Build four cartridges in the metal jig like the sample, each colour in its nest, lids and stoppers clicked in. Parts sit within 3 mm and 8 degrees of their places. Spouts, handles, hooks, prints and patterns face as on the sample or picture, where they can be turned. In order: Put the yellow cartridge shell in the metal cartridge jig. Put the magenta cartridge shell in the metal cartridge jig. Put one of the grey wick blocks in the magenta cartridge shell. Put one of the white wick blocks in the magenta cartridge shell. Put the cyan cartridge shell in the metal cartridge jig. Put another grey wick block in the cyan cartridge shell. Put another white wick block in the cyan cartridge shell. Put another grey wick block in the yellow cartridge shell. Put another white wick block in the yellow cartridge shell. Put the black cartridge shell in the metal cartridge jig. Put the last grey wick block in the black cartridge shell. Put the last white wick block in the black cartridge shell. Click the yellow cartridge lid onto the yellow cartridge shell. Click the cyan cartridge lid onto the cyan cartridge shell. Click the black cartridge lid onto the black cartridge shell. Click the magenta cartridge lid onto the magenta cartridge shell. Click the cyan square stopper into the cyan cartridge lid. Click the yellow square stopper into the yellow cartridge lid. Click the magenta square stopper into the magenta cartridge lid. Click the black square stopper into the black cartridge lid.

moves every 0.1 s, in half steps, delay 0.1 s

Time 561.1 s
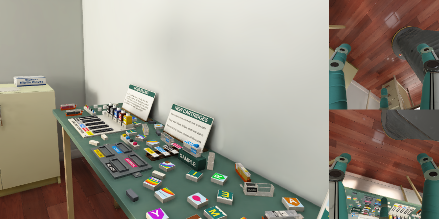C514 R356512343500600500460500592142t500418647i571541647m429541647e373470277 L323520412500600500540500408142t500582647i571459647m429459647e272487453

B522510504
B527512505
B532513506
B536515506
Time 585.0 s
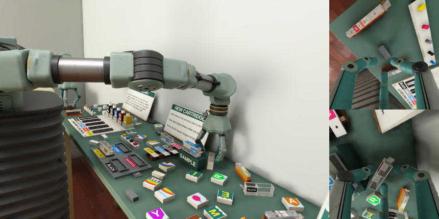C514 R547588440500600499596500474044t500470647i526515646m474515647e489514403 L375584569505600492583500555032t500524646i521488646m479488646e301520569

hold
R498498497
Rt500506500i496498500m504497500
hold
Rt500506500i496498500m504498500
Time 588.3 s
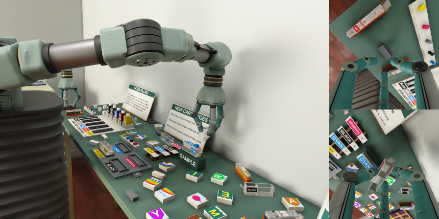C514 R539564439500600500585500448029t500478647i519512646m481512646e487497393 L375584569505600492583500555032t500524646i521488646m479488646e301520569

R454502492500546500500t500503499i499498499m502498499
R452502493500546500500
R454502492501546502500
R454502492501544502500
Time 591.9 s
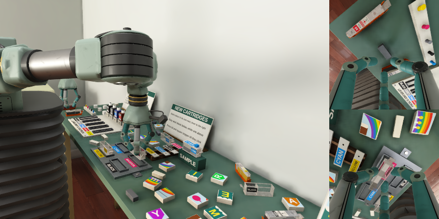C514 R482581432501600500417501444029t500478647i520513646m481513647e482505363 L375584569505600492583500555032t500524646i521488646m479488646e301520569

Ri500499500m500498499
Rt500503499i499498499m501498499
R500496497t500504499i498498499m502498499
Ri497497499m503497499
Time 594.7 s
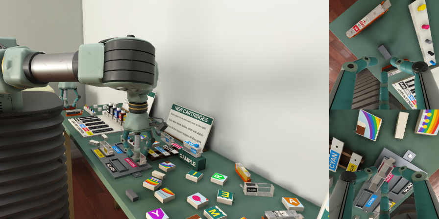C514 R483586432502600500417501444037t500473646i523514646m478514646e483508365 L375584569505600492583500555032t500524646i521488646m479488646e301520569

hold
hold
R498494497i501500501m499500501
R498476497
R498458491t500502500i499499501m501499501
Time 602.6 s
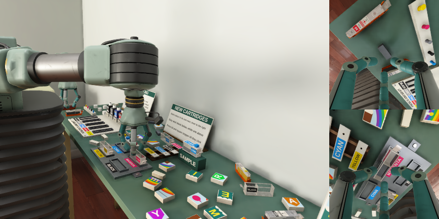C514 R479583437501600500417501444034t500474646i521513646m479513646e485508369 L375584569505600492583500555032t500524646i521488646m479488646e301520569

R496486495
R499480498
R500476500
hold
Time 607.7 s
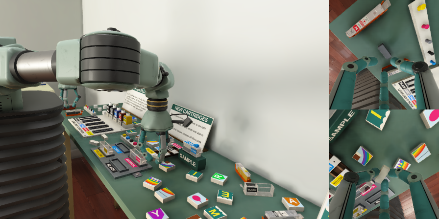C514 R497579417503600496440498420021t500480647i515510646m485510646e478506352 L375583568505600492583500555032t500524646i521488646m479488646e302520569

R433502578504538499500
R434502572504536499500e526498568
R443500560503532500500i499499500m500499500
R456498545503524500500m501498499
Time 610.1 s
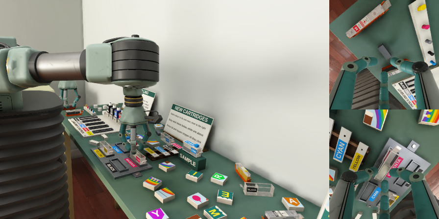C514 R479583438504600498417502445030t500475646i519512645m481512645e485507371 L375584569505600492583500555032t500524646i521488646m479488646e301520569

R498498497i503501501m498500501
R498496497
R496494495
R498488497
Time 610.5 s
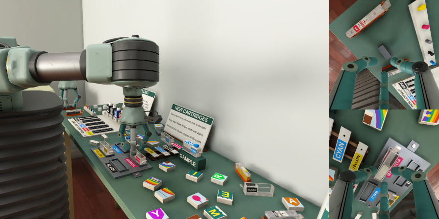C514 R479583437504600498417502445036t500474647i522513646m477513647e485507371 L375584569505600492583500555032t500524646i521488646m479488646e301520569

R498484497
R499478498
R500480500
R502486499
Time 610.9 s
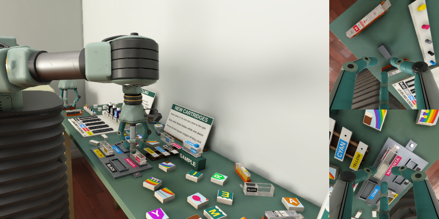C514 R479581437504600498417502445036t500474647i522513646m478513647e485506370 L375584569505600492583500555032t500524646i521488646m479488646e301520569

hold
hold
hold
R509498516500502500500t500496500i504502500m496502500
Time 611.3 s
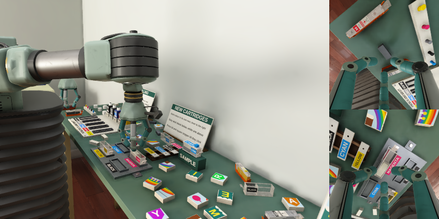C514 R479579437504600498417502445036t500474647i522513646m478513647e485505370 L375584569505600492583500555032t500524646i521488646m479488646e301520569

R522498539i505502500
R538498567501504502500t500496500i504502500m496502500
R549496586501506502500
R557496597502508503500
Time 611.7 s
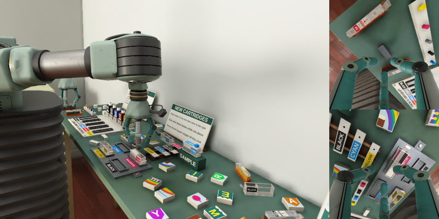C514 R484579445503600498416501446044t500470647i526515647m474515647e486505376 L375583569505600492583500555032t500524646i521488646m479488646e301520569

R561496604502506503500
R562496606504506502500
R562496606503506500500
R560496600503506500500
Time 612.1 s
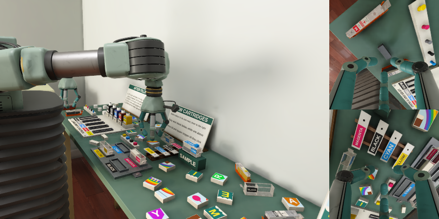C514 R495579464501600498413500450045t500469647i527515647m473515647e488506394 L375584569505600492583500555032t500524646i521488646m479488646e301520569

R554496592503506500500
R544498572503506500500
R531496552
R518496527
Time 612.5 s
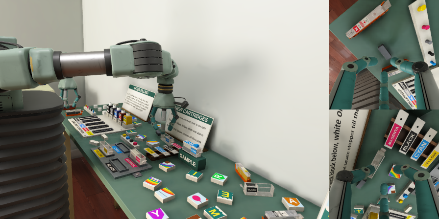C514 R504579481500600499412499453045t500469647i527515647m473515647e487508412 L375584569505600492583500555032t500524646i521488646m479488646e301520569

R507496510
hold
hold
hold
hold
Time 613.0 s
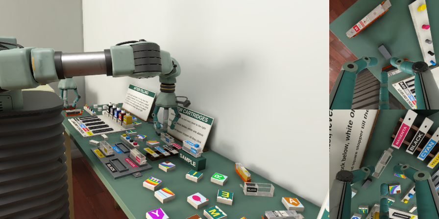C514 R506579483500600500412500453045t500469647i527515647m473515647e486508416 L375584569505600492583500555032t500524646i521488646m479488646e301520569

R502512499
R503524498501498502500
R503534498
R503534498
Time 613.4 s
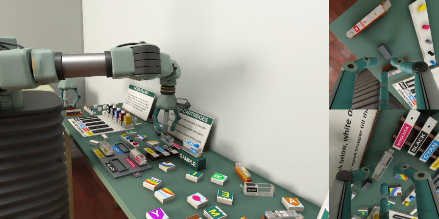C514 R506582483500600500412500453045t500469647i527515647m473515647e486510416 L375584569505600492583500555032t500524646i521488646m479488646e301520569

R503530498
R500526497
R500516497
R499508498
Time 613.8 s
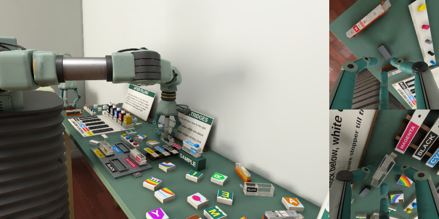C514 R507587483499600500412499453045t500469647i527515647m473515647e486513417 L375584569505600492583500555032t500524646i521488646m479488646e301520569

R499502498
R499500498500498500500
R498498497t500505500i496498500m504498500
Rt500506500m504497500
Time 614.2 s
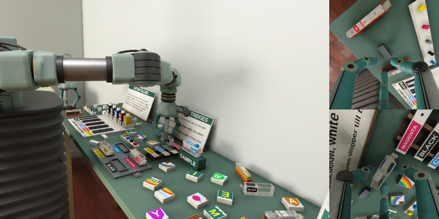C514 R507589484499600500412499452045t500469647i527515647m473515647e486514417 L375584569505600492583500555032t500524646i521488646m479488646e301520569

Rt500506500i496497500m504497500
Rt500505500i496497500m505497500
Rt500502500i499499500m502499500
Rt500505498i494497498m506497498
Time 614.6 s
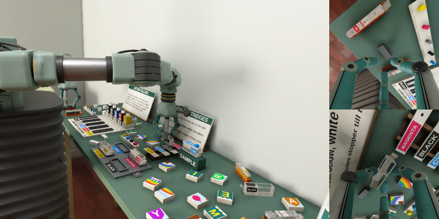C514 R507588483499600500412499452033t500477647i522512647m478512647e486514417 L375584569505600492583500555032t500524646i521488646m479488646e301520569

Rt500508497i490495496m510495496
Rt500509496i489494495m511494495
R500496497m509494496
R500488497t500509497i493495497m508493496
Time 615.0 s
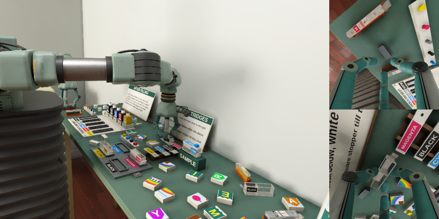C514 R507588483499600500412499452026t500479646i517511645m482511646e486514417 L375584569505600492583500555032t500524646i521488646m479488646e301520569

R499478498i494494497
R499464498
R498458497
R499456496t500507497i496495498m505494497
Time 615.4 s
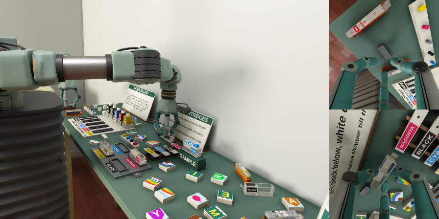C514 R507583484499600500412500452025t500479646i517511645m483511645e486511417 L375584569505600492583500555032t500524646i521488646m479488646e301520569

R498464497t500506498i497496499m504494498
R500476497i498496499m503495498
Rt500506498
Rt500505498i499497499m502496499
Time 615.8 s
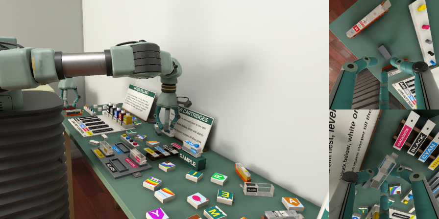C514 R507579483499600500412500452026t500478647i518511645m482511646e486509416 L375584569505600492583500555032t500524646i521488646m479488646e301520569

Ri500498500m501496499
R498498497t500504498m500497499
R495496496i501498500
R488486491m500497500
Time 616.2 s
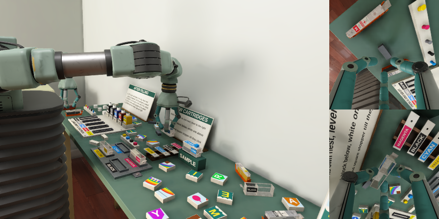C514 R507579483499600500412499452027t500478647i519511646m481511646e486508417 L375584569505600492583500555032t500524646i521488646m479488646e301520569

R475478484t500507498i498496499m503496499
R446478465502498499500t500509497i495494498m506494498
R420488450500496497500m506493497
R400494437500494497500t500507497i498496498m503495497
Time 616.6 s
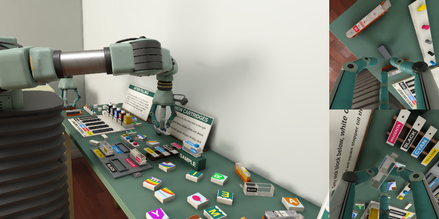C514 R499576479500600500413500451026t500478647i518510646m482511646e487506409 L375584569505600492583500555032t500524646i521488646m479488646e301520569

R392498433500494497500t500505498i500497499m501496499
R390498430502494499500t500504499i502498500m500497500
R390500433502494499500i501499500m500498500
R394500435500494500500t500504498i501498500
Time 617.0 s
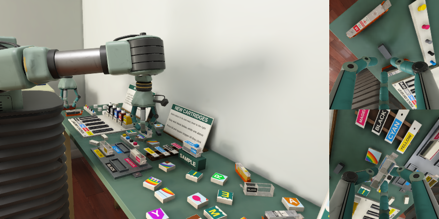C514 R482576468502600501414503448027t500478647i519511646m481511646e488505400 L375584569505600492583500555032t500524646i521488646m479488646e301520569

R403504440500494500500t500503498i501499500m500498499
R429518456500496500500t500503499m499499500
R457530472t500503499m500498500e502514493
R483526488t500507497i497496498m504495498
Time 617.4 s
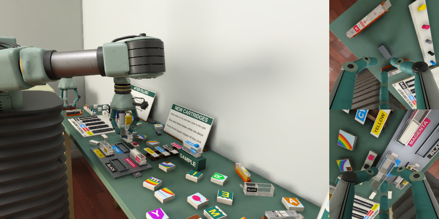C514 R466578459503600502416504446028t500477647i519511646m481511646e488506393 L374584569505600492583500555032t500524646i521488646m479488646e301520569

Rt500508497i495495498m505494497
Ri496496498
Rt500507498
Ri498496499m503495499
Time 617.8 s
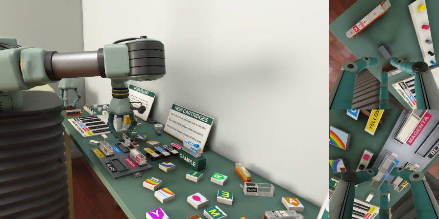C514 R465581458503600501416503446026t500478646i518510646m482511646e488507393 L375584569505600492583500555032t500524646i521488646m479488646e301520569

Rt500506498m502496499
R500508497498498501500i500497500m501496499
R500518497t500505498i501498500m500497499
R500524497498498501500t500504499i501499500m500498500
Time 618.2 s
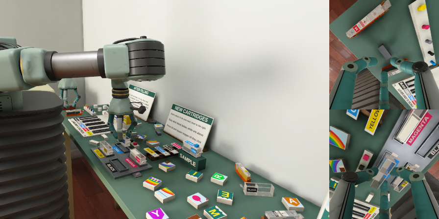C514 R465582458502600501416503445027t500478647i518511646m482511646e488507393 L375584569505600492583500555032t500524646i521488646m479488646e301520569

R499520498t500503499i501499500m499499500
R499516498i501499500
R499514498t500502499
Ri501500500
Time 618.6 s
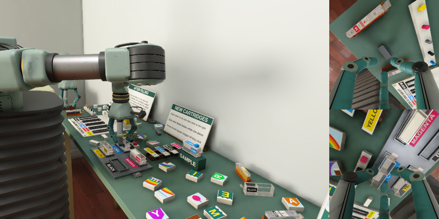C514 R465586458502600500417502445028t500478647i519511646m481511646e489510394 L375584569505600492583500555032t500524646i521488646m479488646e301520569

Rm499499500
Ri501499500
Rt500504498i500498499m501498499
Rt500505498i498497499m502497499
Rt500504498i499497499 L499498498
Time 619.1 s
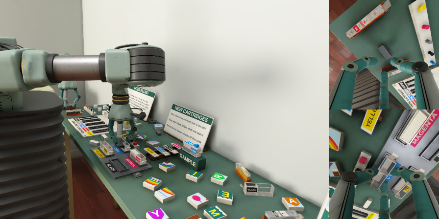C514 R465587458502600500417502445028t500478646i519511646m481511646e489510394 L375584569505600492583500555032t500524646i521488646m479488646e301520569

Rt500501500i500499500m500499500 L498506504500494500500
Rt500499500i501501500m499501500 L497516510500490500500
Rt500497500i503502500m497501500 L498526514500488500500
Rt500496500i504502500m496502500 L499528516501488502500
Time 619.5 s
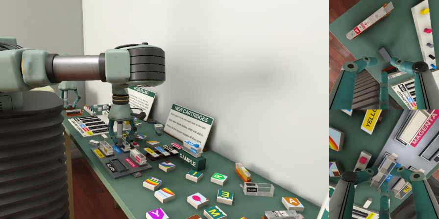C514 R465587458502600500417502445029t500477647i519512646m481512646e489510394 L374586570505600492581500558032t500524646i521488646m479488646e301520569

Rt500495500i505502500m495502500 L500528510
R500494497t500496500 L500524503500496500500
R499478496t500496500i504502501m496502501 L499516498
R503458490500502500500 L499508498t500497500i497502500m503502500
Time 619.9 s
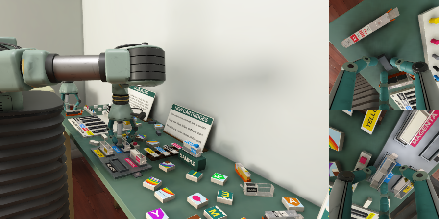C514 R465586458502600500417502445039t500472647i524514646m476514646e489510394 L374591572505600492579501562032t500524646i521488646m479488646e302521569

R519450468500512500500 Lt500496500i496502500
R540456440500526500500 Lt500499500i499501500m501501500
R555468416501536502500i501500500 Lt500498499i496502498m504503498
R562474406501540502500m499500500 Lt500498499i496502499m504503498
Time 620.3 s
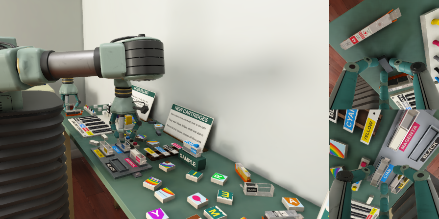C514 R469578452502600500412502453044t500470647i526515647m474515647e488506388 L374592572505600492578501562027t500521646i518489646m482489646e302522569

R564478402500542500500
R565478399500542500500
R565478399498542501500 Li499501500m501501500
R565478399498542501500 L499494498
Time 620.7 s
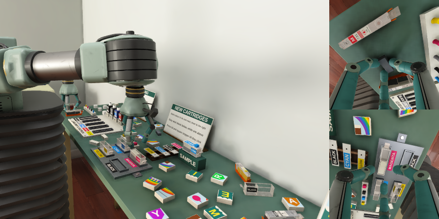C514 R481575434501600501403502477045t500470647i526515647m474515647e484506367 L374592572505600492579501562022t500521646i515490645m484491645e302522569

R564478402498544501500 L499482498t500498500
R564480402500544500500 L500466497i499502499
R565480404500542500500 L500454497m502501499
R564478402500542500500e462502439 L499452498t500497499
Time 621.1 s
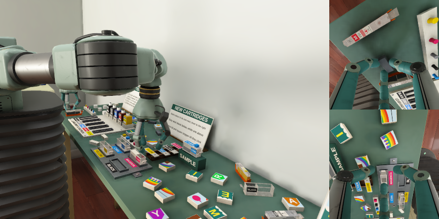C514 R493571417500600500400500505045t500470647i526515647m474515647e477507350 L374589572505600492579501562022t500520646i516490646m484491646e302521569

R564478402500542500500 L499466498m502502499
R564478402500542500500 L499482498
R564478402499542498500
R564478405499542498500
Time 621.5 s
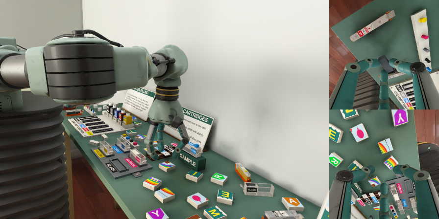C514 R505568399500600501405500531045t500470647i526515647m474515647e470508339 L374583572505600492579501562022t500520646i516491645m485491645e301520569

R561480407500540500500
R555482414500536500500
R544484429500530500500
R533486450499522498500
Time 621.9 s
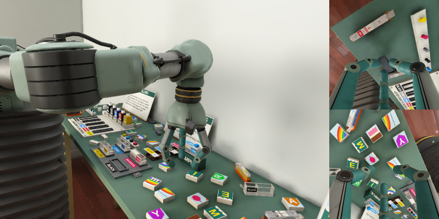C514 R516564383500600501415499553045t500470647i526515647m474515647e465510334 L375583572505600492579501562022t500520646i516491645m485491645e301520569

R517490472
R506494488497506500500
hold
hold
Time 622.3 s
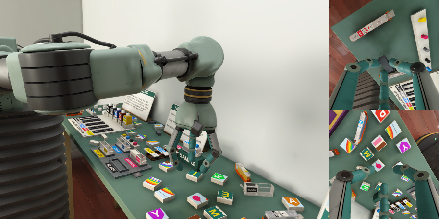C514 R519563378500600500420500559045t500470647i526515647m474515647e465510333 L375583572505600492579501562022t500520646i516491645m485491645e301520569

hold
hold
L497498500m500502500
R497498502 L497498502
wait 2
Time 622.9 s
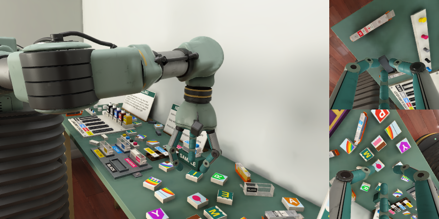C514 R519563378500600500420500560045t500470647i526515647m474515647e465510333 L374583572505600492579501562022t500520646i516491645m484491646e301520569

hold
hold
L502482493
L510470483
L533470458
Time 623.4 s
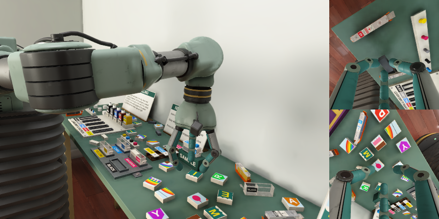C514 R519563378500600500420500559045t500470647i526515647m474515647e465510333 L374583572505600492578501562022t500520646i516491645m484491646e301520569

L554484429
L572496409498502501500
L577500402498504501500e599512529
L577500400e609508526
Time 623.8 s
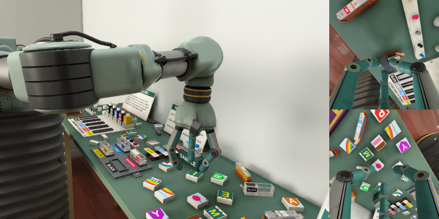C514 R519563378500600500420500560045t500470647i526515647m474515647e465510333 L383579561505600492579501562022t500520646i516491645m484491646e310521572

L577498400e617512520
L575498399499502498500e624514512
L576498401499502498500e631518505
L576500401499504498500e635518497
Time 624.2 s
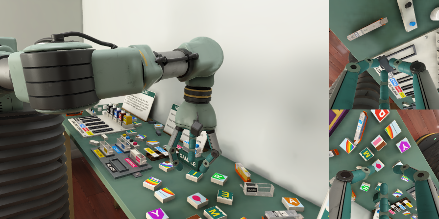C514 R519563378500600500420500559045t500470647i526515647m474515647e465510333 L399580541504600492580501560022t500520646i516491645m484491646e336524576

L577498400e640518487
Re501492502 L577496400e639518479
L576498401499502498500
L577498402
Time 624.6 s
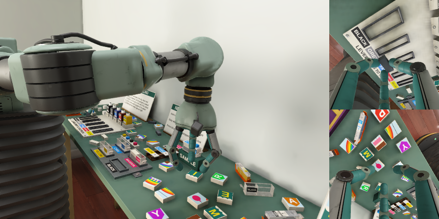C514 R519564378500600500420500560045t500470647i526515647m474515647e465510333 L413580523504600492581501559022t500520646i516491645m484491646e361527573

L576500401498504501500
L577500402
L576498401
L576498401499502498500
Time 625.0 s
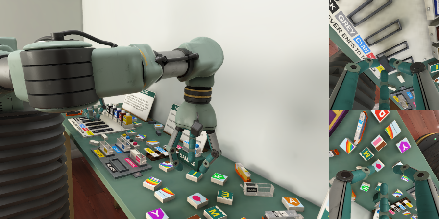C514 R519563378500600500420500559045t500470647i526515647m474515647e465509333 L426580507503600491582502557022t500520646i516491645m484491646e379528566

L576498401
L577498402
L577498402499502498500
L577498402499504498500
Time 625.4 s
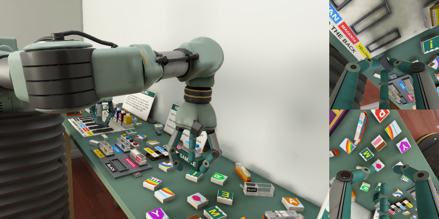C514 R519563378500600500420500559045t500470647i526515647m474515647e465509333 L440580489503600491582502557022t500520646i516491645m484491646e399529552

L574498402t500496498i500502500m501502499
L572498406
L565498414499502498500
L553498430
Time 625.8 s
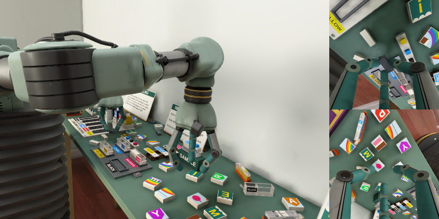C514 R519563378500600500420500559045t500470647i526515647m474515647e465509333 L454580472503599490583503555022t500520646i516491646m484491646e413528535

L539498448t500498500
L520498473
hold
L499496498t500496499m501502500
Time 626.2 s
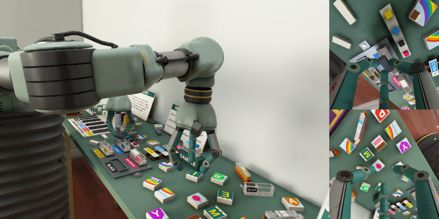C514 R519564378500600500420500560045t500470647i526515647m474515647e465509333 L463580461503599490584503554022t500520646i516491646m484491645e420528524

L497496500
hold
hold
L497502502503502498500t500498499
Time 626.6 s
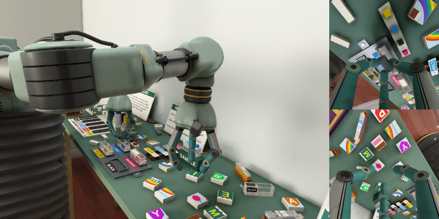C514 R519563378500600500420500559045t500470647i526515647m474515647e465509333 L463580461504599490584502554022t500520646i516491646m484491646e420528524

L496506505505502496500i500501500m500501500
L496512505
L497512502t500498499
L497510500t500497499
